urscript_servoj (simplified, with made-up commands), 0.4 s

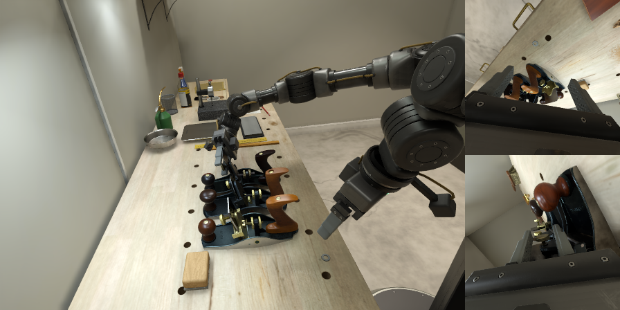R joints 73 37 -79 44 -49 59 -42, 687 -254 79, 18 94 -28, -31 -22 -92, 38. L joints 120 31 -105 129 -58 5 136, 457 113 182, 21 -31 -93, 82 57 0, 100. Torso joints 747. Camera 646 469 543, 0 -86 -51, -99 5 -9
right: servoj([1.2801, 0.6415, -1.3836, 0.7715, -0.8590, 1.0378, -0.7325])
right: rq_move(166)
left: servoj([2.0894, 0.5405, -1.8363, 2.2518, -1.0173, 0.0824, 2.3672])
left: rq_move(23)
set_torso([0.747])

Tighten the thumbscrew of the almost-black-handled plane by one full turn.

right: servoj([1.4347, 0.6270, -1.6274, 0.7196, -0.8868, 1.1032, -0.7645])
left: servoj([2.0895, 0.5416, -1.8365, 2.2532, -1.0172, 0.0815, 2.3674])
